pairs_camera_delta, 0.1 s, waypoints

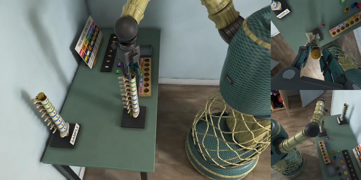R -19 -83 943, 7 63 77, 78 -52 35, 38. Base. Camera 1063, -7 -64 -77

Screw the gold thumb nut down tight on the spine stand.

position x=+0 y=+0 z=+0 rotation rx=-3.8 ry=-31.2 rz=-38.0 | base forward=+0 left=+0 turn_left=+0.0
